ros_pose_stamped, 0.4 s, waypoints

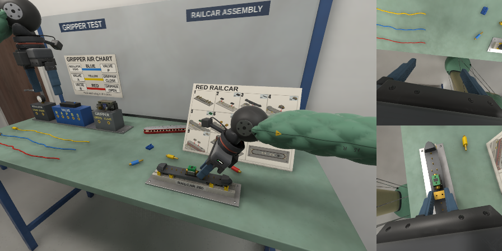R 559 4 64, -4 56 -83, 99 12 3, 26. L 453 506 299, 0 0 -100, 0 -100 0, 110. Base. Camera 156 -158 405, 81 42 -40, 45 -89 -3
right_pose: {position: {x: 0.5591, y: 0.0044, z: 0.0638}, orientation: {x: -0.631, y: -0.718, z: -0.205, w: 0.208}}
right_gripper: {position: 0.0255}
left_pose: {position: {x: 0.4532, y: 0.5056, z: 0.2989}, orientation: {x: 1.000, y: 0.000, z: -0.001, w: 0.001}}
left_gripper: {position: 0.1100}
base: {forward: 0.0000, left: 0.0000, turn_left: 0.000}

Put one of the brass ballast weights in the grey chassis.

right_pose: {position: {x: 0.5591, y: 0.0050, z: 0.0615}, orientation: {x: -0.632, y: -0.718, z: -0.204, w: 0.208}}
right_gripper: {position: 0.0365}
left_pose: {position: {x: 0.4533, y: 0.5055, z: 0.2985}, orientation: {x: 1.000, y: 0.000, z: -0.001, w: 0.001}}
